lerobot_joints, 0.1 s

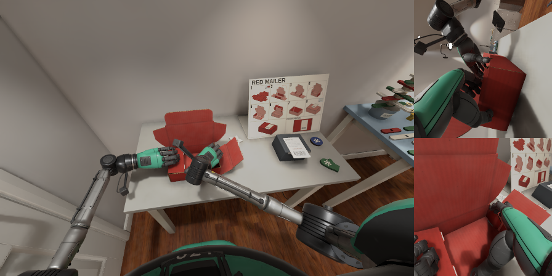R joints 21 18 -57 103 -19 -87 116, 458 -34 62, 36 27 -89, 64 -77 2, 96, tips 14 -37 106, 21 130 107, 4 131 108, -13 130 105, -31 125 83. L joints 12 17 -8 78 96 -72 -134, 475 88 63, 55 -58 -61, 37 82 -44, 44, tips 14 -19 124, 20 -80 126, 4 -76 125, -12 -74 122, -27 -76 109. Torso joints 332. Base. Head -8 46. Camera 96 -10 607, 66 -10 -75, -14 -99 1
{"right_j1.pos": 21.2, "right_j2.pos": 18.1, "right_j3.pos": -56.7, "right_j4.pos": 103.0, "right_j5.pos": -19.0, "right_j6.pos": -87.3, "right_j7.pos": 115.8, "right_grip.pos": 100, "right_thumb_x.pos": 14.4, "right_thumb_y.pos": -36.7, "right_thumb_z.pos": 105.6, "right_index_x.pos": 20.7, "right_index_y.pos": 129.6, "right_index_z.pos": 107.0, "right_middle_x.pos": 4.2, "right_middle_y.pos": 130.5, "right_middle_z.pos": 108.2, "right_ring_x.pos": -13.0, "right_ring_y.pos": 130.3, "right_ring_z.pos": 104.6, "right_little_x.pos": -30.7, "right_little_y.pos": 125.2, "right_little_z.pos": 83.2, "left_j1.pos": 11.6, "left_j2.pos": 16.6, "left_j3.pos": -8.3, "left_j4.pos": 77.9, "left_j5.pos": 95.8, "left_j6.pos": -72.5, "left_j7.pos": -133.7, "left_grip.pos": 46, "left_thumb_x.pos": 14.0, "left_thumb_y.pos": -19.4, "left_thumb_z.pos": 124.0, "left_index_x.pos": 20.3, "left_index_y.pos": -80.1, "left_index_z.pos": 125.6, "left_middle_x.pos": 4.0, "left_middle_y.pos": -76.3, "left_middle_z.pos": 125.3, "left_ring_x.pos": -12.3, "left_ring_y.pos": -74.4, "left_ring_z.pos": 121.5, "left_little_x.pos": -27.1, "left_little_y.pos": -76.4, "left_little_z.pos": 109.2, "t1.pos": 331.9, "forward.pos": 0.0, "left.pos": 0.0, "turn_left.pos": 0.0, "pan.pos": -8.0, "tilt.pos": 46.0}

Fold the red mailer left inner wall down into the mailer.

{"right_j1.pos": 20.8, "right_j2.pos": 18.3, "right_j3.pos": -56.3, "right_j4.pos": 101.4, "right_j5.pos": -17.4, "right_j6.pos": -85.4, "right_j7.pos": 116.2, "right_grip.pos": 100, "right_thumb_x.pos": 9.2, "right_thumb_y.pos": -31.2, "right_thumb_z.pos": 109.8, "right_index_x.pos": 20.6, "right_index_y.pos": 130.1, "right_index_z.pos": 106.1, "right_middle_x.pos": -3.7, "right_middle_y.pos": 115.6, "right_middle_z.pos": 115.9, "right_ring_x.pos": -12.8, "right_ring_y.pos": 129.4, "right_ring_z.pos": 105.2, "right_little_x.pos": -29.8, "right_little_y.pos": 125.3, "right_little_z.pos": 83.0, "left_j1.pos": 7.7, "left_j2.pos": 15.2, "left_j3.pos": -9.0, "left_j4.pos": 82.4, "left_j5.pos": 89.0, "left_j6.pos": -62.5, "left_j7.pos": -137.2, "left_grip.pos": 40, "left_thumb_x.pos": 15.6, "left_thumb_y.pos": -21.3, "left_thumb_z.pos": 124.0, "left_index_x.pos": 20.6, "left_index_y.pos": -75.9, "left_index_z.pos": 124.6, "left_middle_x.pos": 3.9, "left_middle_y.pos": -75.6, "left_middle_z.pos": 124.9, "left_ring_x.pos": -12.3, "left_ring_y.pos": -72.9, "left_ring_z.pos": 121.5, "left_little_x.pos": -27.1, "left_little_y.pos": -75.2, "left_little_z.pos": 109.2, "t1.pos": 331.1, "forward.pos": -0.1, "left.pos": 0.0, "turn_left.pos": 0.0, "pan.pos": -8.0, "tilt.pos": 46.0}
